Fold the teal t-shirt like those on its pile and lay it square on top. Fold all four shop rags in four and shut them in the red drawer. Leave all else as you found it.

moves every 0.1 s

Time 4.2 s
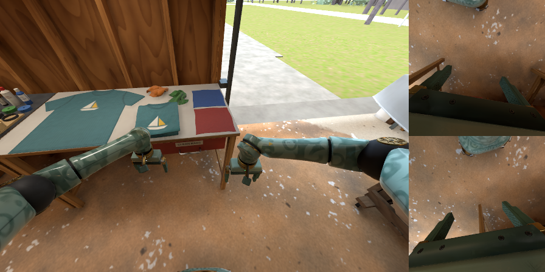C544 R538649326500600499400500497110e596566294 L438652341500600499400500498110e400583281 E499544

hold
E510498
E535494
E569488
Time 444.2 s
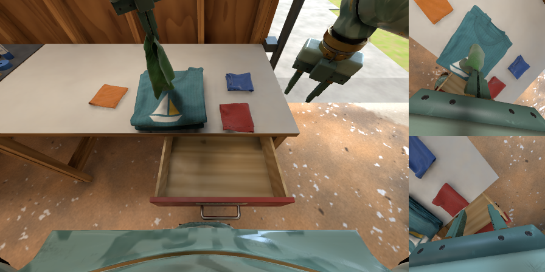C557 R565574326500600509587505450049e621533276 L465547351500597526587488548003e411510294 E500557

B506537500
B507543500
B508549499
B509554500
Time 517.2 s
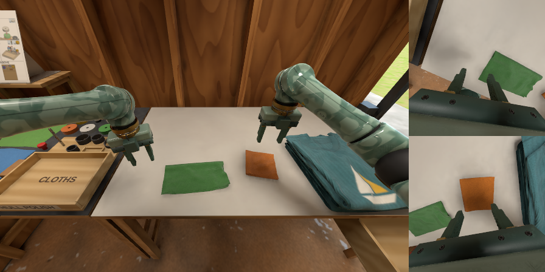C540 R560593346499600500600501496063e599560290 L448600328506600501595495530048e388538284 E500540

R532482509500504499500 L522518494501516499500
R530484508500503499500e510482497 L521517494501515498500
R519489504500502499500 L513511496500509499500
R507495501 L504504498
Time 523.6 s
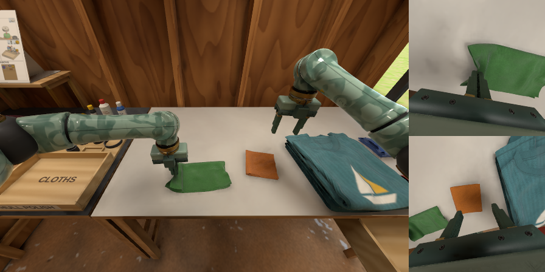C540 R571587350500600500600500491066e603554289 L471615329501600501600499509003e408547296 E500540

L513480500503500501500
L513480501503500501500
L513481501502500500500
L514481501502500500500
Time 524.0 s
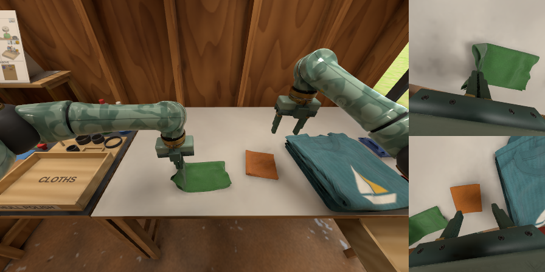C540 R571587350500600500600500491066e603554289 L476607330500600504600500509003e411542297 E500540

L517485501502500501500
L520489501503500502500
L522493501503500503500
L522493502503500504500
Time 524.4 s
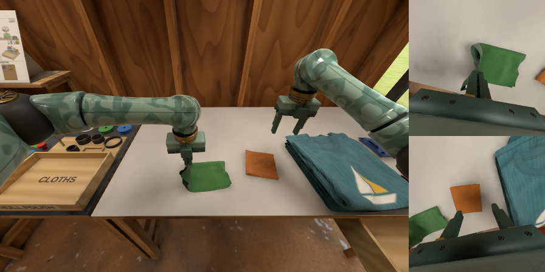C540 R571587350500600500600500491066e603554289 L484603330497600508600502509003e419538300 E500540

L522493501502500504500
L522493501502500503500
L522499501503501503500
L523505502503501504500
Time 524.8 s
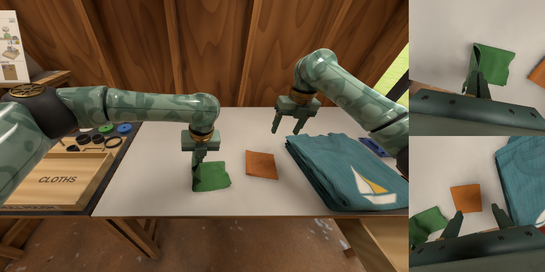C540 R571587350500600500600500491066e603554289 L494602331491599512599508508003e430536301 E500540

L524509501503500504500
L525509501503500504500
L524509501504500504500
L523510502504501504500
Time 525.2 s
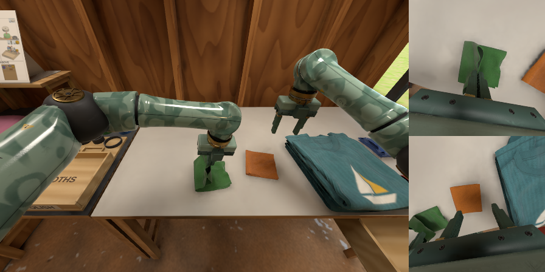C540 R571587350500600500600500491066e603554289 L504606332485598516599514509003e444538302 E500540

L521514502503501504500
L518519501502500504500
L517521501502500503500e526511495
L517521501502501503500
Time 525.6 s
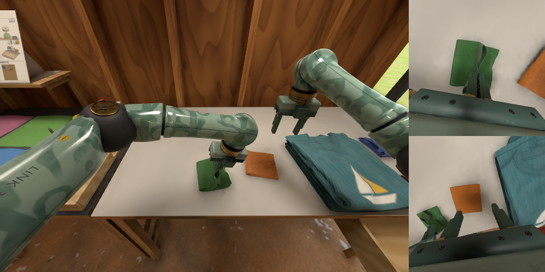C540 R571587350500600500600500492066e603554289 L512614333480596518598519509003e456542300 E500540

L517520501502501503500
L515519500502500503500
L510512500
hold
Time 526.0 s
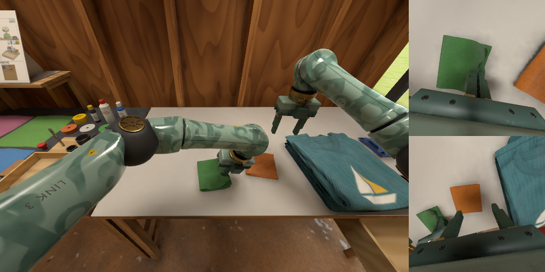C540 R571587350500600500600500491066e603554289 L517620334476595520597523509003e465548297 E500540

hold
hold
hold
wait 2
L502503500
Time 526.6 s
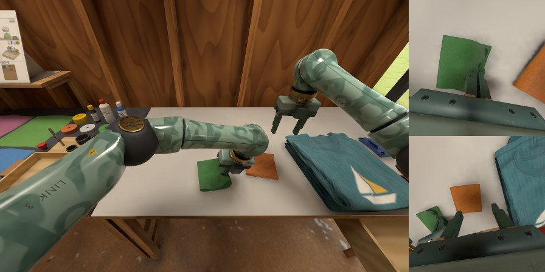C540 R571587350500600500600500491066e603554289 L517620334476595520597522509003e465548297 E500540

L505507500
L505506499
hold
hold
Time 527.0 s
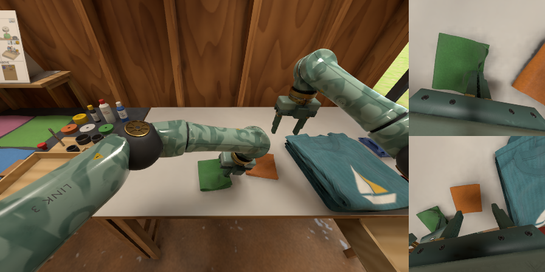C540 R571587350500600500600500491066e603554289 L519622334476595520597522509003e467550297 E500540

hold
hold
L501499500500500498509
L503499500500500496521
L504498499500501495500
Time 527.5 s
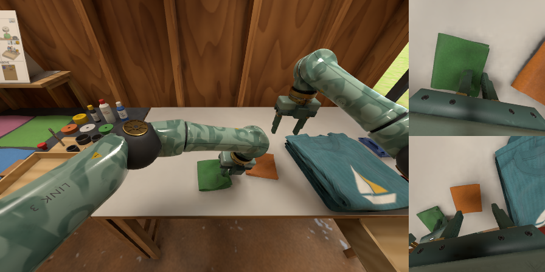C540 R571587350500600500600500491066e603554289 L519622334479596520598520509024e466550297 E500540

L506498499500501495500
L509499500501500493500
L513500500500500491500
L516499500500500490500
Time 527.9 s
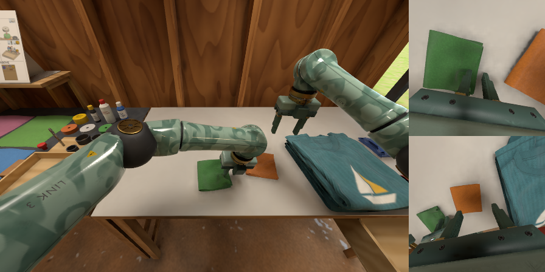C540 R571587350500600500600500491066e603554289 L523622334488597521599510508024e464550298 E500540

L515497500500500491505
L509488500499500493500
L502478501498500496505
L499472502498500497500
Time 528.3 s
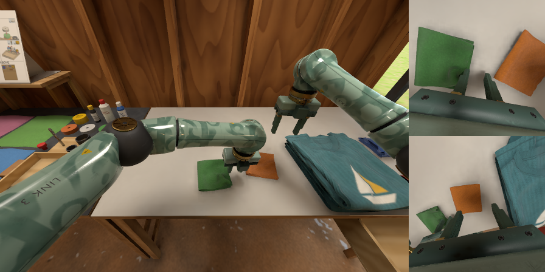C540 R571587350500600500600500491066e603554289 L527617334498598519600500508033e462549299 E500540

L499474501498500498500
L499483500
hold
hold
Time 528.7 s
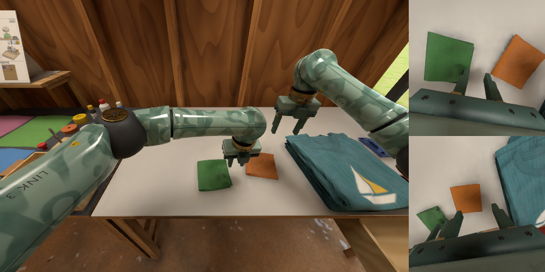C540 R571587350500600500600500491066e603554289 L527610335500598518600499508033e460546299 E500540

L500500500
R499501501501500500500 L498499502499500500509
R492512510502500500500 L487497512497500500500
R484524520504500500497 L475495523494501500517
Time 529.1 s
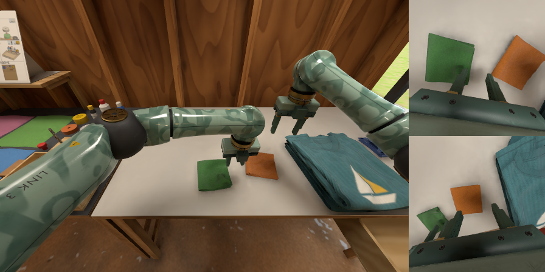C540 R570588352500600501600500491066e601555290 L525610337500599516600499508042e459546300 E500540

R479532525505500500500 L468495530492501500500
R479532526505500500500 L467494531492502500509
R480532525505500500500 L468494530492502501500
R480529524505500500500 L470494527493501501500
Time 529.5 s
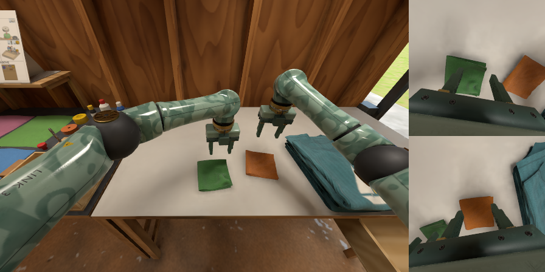C540 R562602362500600507600501491063e590564294 L511608349500600504600500506061e456548300 E500540

R487519515504500500500 L481496517496500500500
R495507506503500499497 L492498506499500500500
hold
L501499499
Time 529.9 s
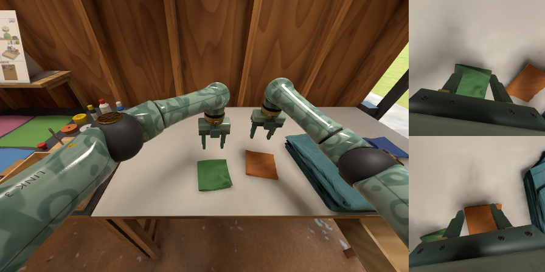C540 R559607366501599510600500491060e585566295 L506607353500600500600500505061e458548300 E500540

hold
hold
R500499499
hold
hold
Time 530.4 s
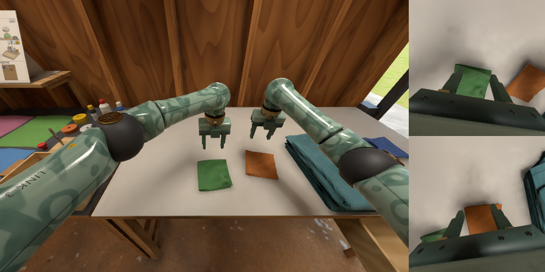C540 R559606366501599511600500491060e586566295 L507607353500600500600500505061e458548300 E500540

R500513502499502501500 L499513502
R501526504499504501500 L499526505
R502534506499505501500 L499534507
R502531506499504500500 L500532507
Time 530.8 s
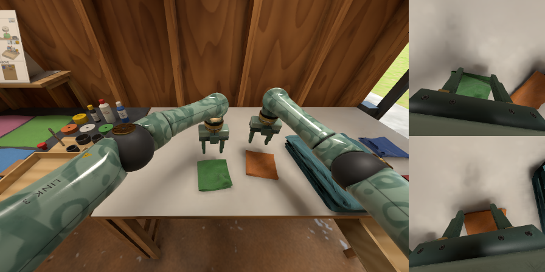C540 R559615367500600509599501487060e583569295 L506616355500600500600500505061e462553298 E500540

R501525502499503500500 L500526503
R500519499 L500519500
R500516498501500500500 L500515499
R500514499 L500513499
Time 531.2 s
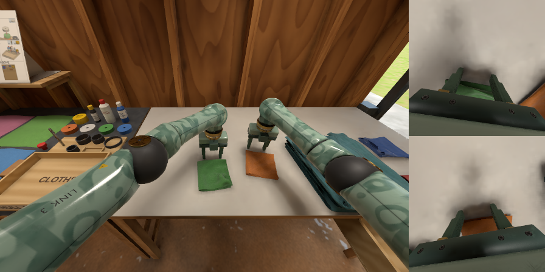C540 R560626368500600508599501485060e581572294 L506626356500600500600500505061e469558295 E500540

R500509499 L500508499
hold
hold
R499501492499499500500 L500505496499501500500
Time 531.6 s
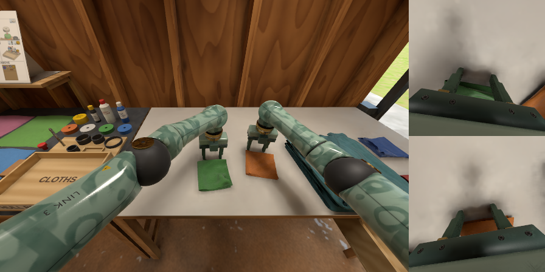C540 R560627368501600509599501485060e580573294 L506626356500600500600500505061e471559294 E500540

R499501485498498500500 L500504490
R500501480498498500500 L500504484500502500500e461500515
R499501478498498500500 L500504480
R500501478498498500500 L500504479
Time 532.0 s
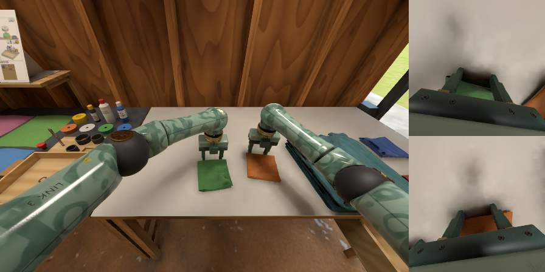C540 R559627360501600507599500489060e586576290 L506626352500600502600500504061e459558298 E500540

R500501478497498501500 L501504478498502499500
R499501478497498501500 L500504479498502499497
R499501478497499500500 L500504480498501500490
R500501478497499500500 L500504479
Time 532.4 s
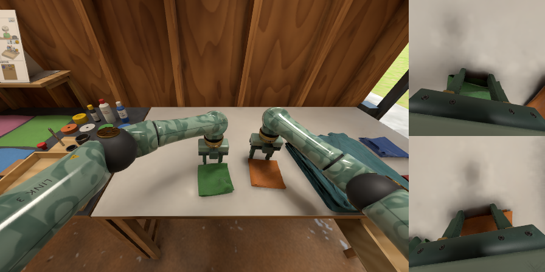C540 R559627352501600504600499492060e592579287 L506626346499600502600501502050e452557300 E500540

R500501478498499501500 L501504478498500499510
R500501478499499501500 L500504478
R499501477498499501500 L499504479
R499501478498499500500 L499504479
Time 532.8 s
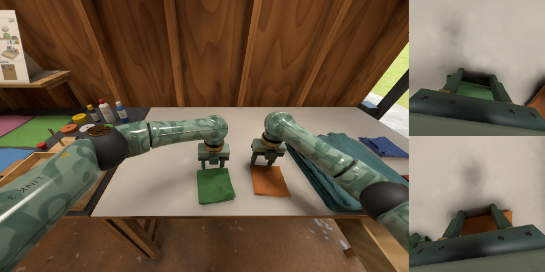C540 R559627344501600503600500494059e597580283 L506626339500600502600500501060e447557301 E500540

R500501477498499500500 L500504479
R500501477 L499504479
R500501478498499501500 L500504479
R499501478 L499503479498500499500
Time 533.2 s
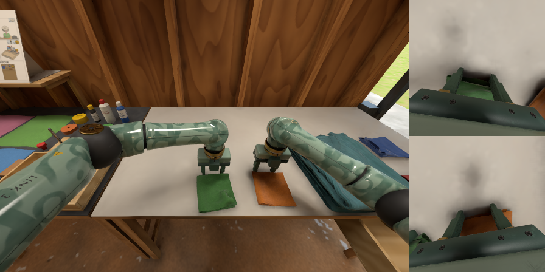C540 R559627336500600502600500496059e603580279 L506626333499600501600501500060e443556301 E500540

R499501478499499500500 L500503479e492497501
R500501477498499500500 L500503478
R500501477498499501500 L499503479
R499501478498498500500 L499503479
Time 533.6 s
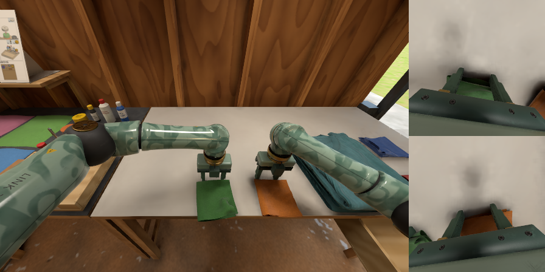C540 R559627327500600502600500498059e607580275 L506626326500600501600500500060e440554302 E500540

R499501478 L499503480
R499501478499499500500 L500503480
R500501479 L499503481
R499501486498499500500 L499503485
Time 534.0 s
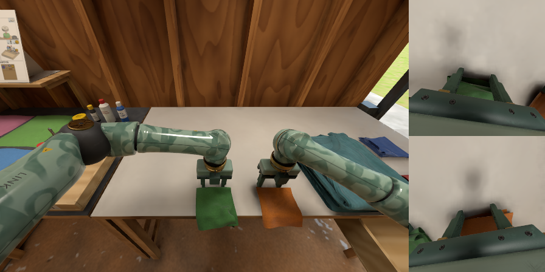C540 R558627319501600501600499499060e611580271 L506626320499600501600501500060e439553302 E500540

hold
hold
hold
R500500499
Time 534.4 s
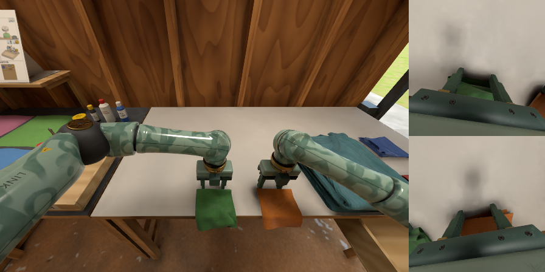C540 R558627319501600500600499500060e612579271 L506626320499600501600501500060e438553302 E500540

L500503496499500499500
hold
hold
hold
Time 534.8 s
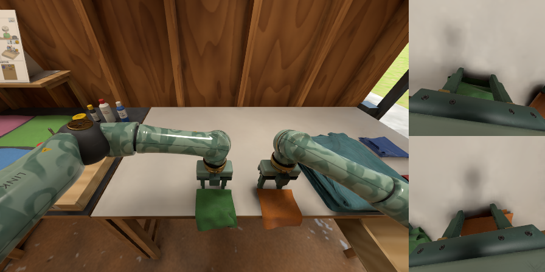C540 R558627318501600500600499500060e612579271 L506626320500600501600500499060e438553302 E500540

hold
hold
hold
hold
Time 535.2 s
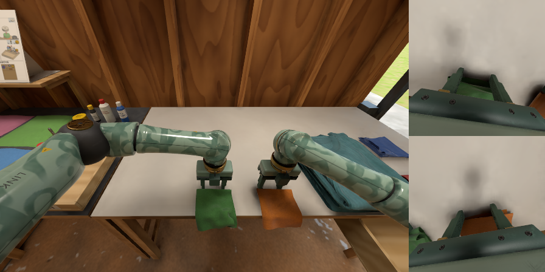C540 R558627318501600500600499500060e612579271 L506626320500600501600500499060e438553302 E500540

hold
hold
hold
R500489502500500500505 L500492498499499499505
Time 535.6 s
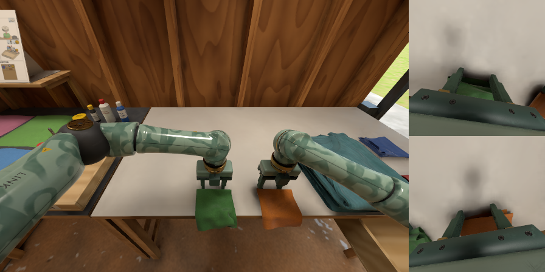C540 R558627318501600499600499500060e612579271 L506626320500600501600500499060e438553302 E500540

R500477504500500500510 L500481501499499500510
R499470506 L499472505
R498472505501501501500 L499473505500498499500
R494480505503507503500 L495480504502493497500
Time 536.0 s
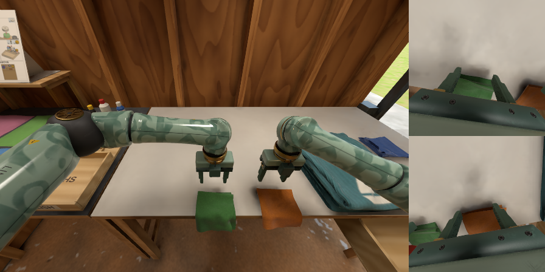C540 R558615321500600501600500498070e612573274 L506615321501600501600499502070e437548302 E500540

R489488503504513504500 L490489503504487496500
R485492503505517505500 L487493503505483495500
R484493503505517506500 L487494503505482494500
R485494503506517506500 L488494503505482494500
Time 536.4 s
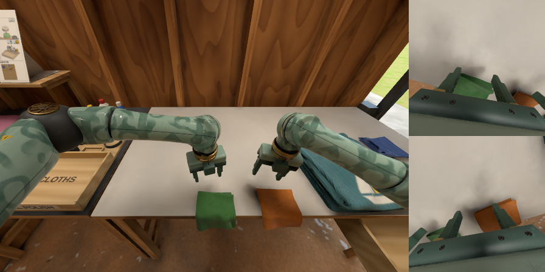C540 R552612322493599508597509475070e612572275 L500613323507599509596491525070e429544302 E500540

R486494503506517506500 L488494503505483494500
R486493503505517506500 L487493503505483495500
R485493503505517506500e495505501 L487493502505483495500
R485493504505518505500 L487493502505482495500
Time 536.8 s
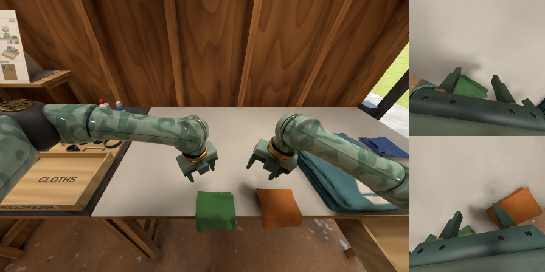C540 R546610324489598519586519453070e611574275 L495610324511598519586481547070e421542300 E500540

R486494503506518505500 L487493503506483494500
R487494503506517506500 L486494503506483494500
R486493503505517506500 L486494503505483495500e486491495
R486493503505517506500 L487493503505482495500
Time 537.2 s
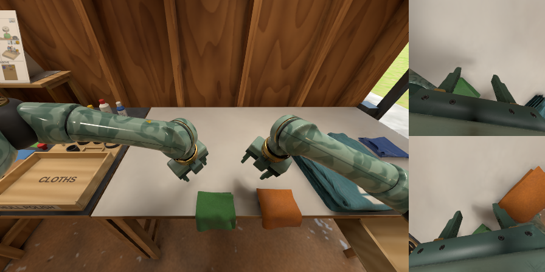C540 R540607325487595529570530435070e609575277 L489608326513594530570470565070e414540298 E500540

R486493503506517505500 L487492503505482495500
R487493503506517505500 L486493503505483494500
R487492503505517506500 L486493503505483494500
R487493503505517506500 L486493503505483495500
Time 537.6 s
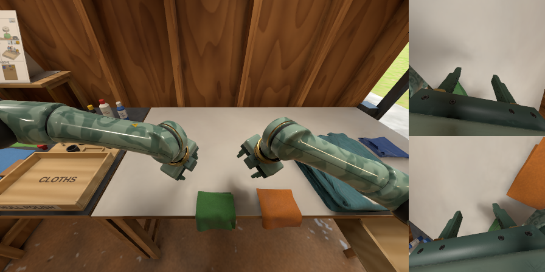C540 R535605327488591540549540423070e606575279 L484605327512591540549459577070e409537296 E500540

R487493503505517506500 L486493503505482495500
R487493503506518505500 L485493503506482495500
R487493503506518505500 L485493502506483495500
R487493503505517505500 L486493502505483495500
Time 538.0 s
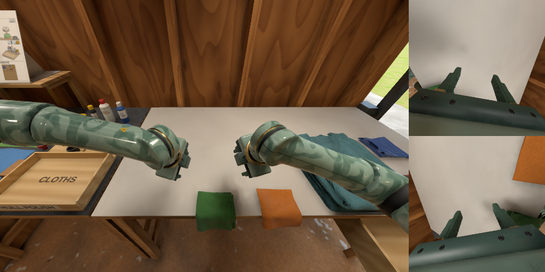C540 R530602328493586550525550417070e601575283 L478602328507586550525450583070e405536294 E500540

R488493503505517506500 L486493503505482494500
R488493502505517506500 L486493503505482494500
R488493502505516505500 L486493502505484495500
R492495501504511503500 L491496501503490497500
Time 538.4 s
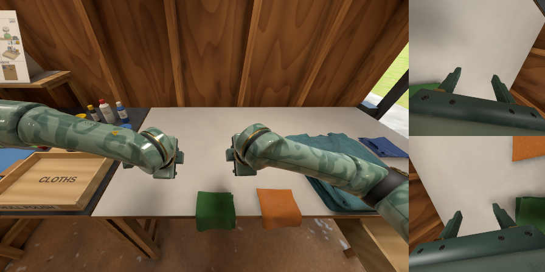C540 R525600330498583556504556417070e594574288 L473600329501582557503443582070e403534293 E500540

L496498500
hold
hold
hold
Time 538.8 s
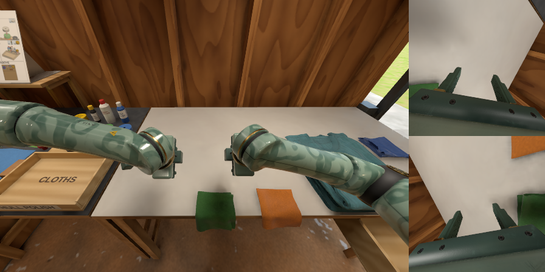C540 R524599330500582558500558418070e593573289 L472599330500582557500443582070e403534293 E500540

L500500500 B495497500
B487492500
B478486500
B470480500
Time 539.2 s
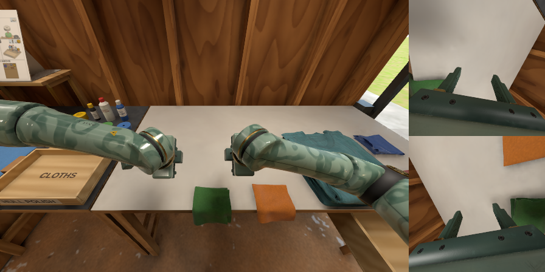C540 R524599330500582557500557418070e592573290 L472599330500582557500443582070e402534294 E500540

B462476500
B456472500
B452470500
B450468500
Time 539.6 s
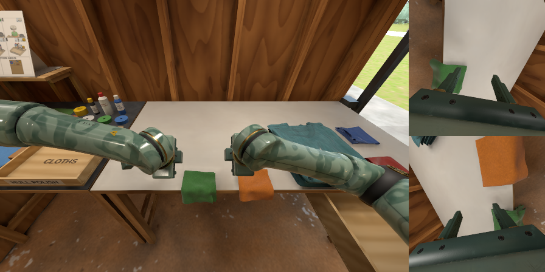C540 R524599330500582557500557418070e592573291 L472599330500582557500443582070e401534296 E500540

B450468500
B452469500
B455471499
B459474499
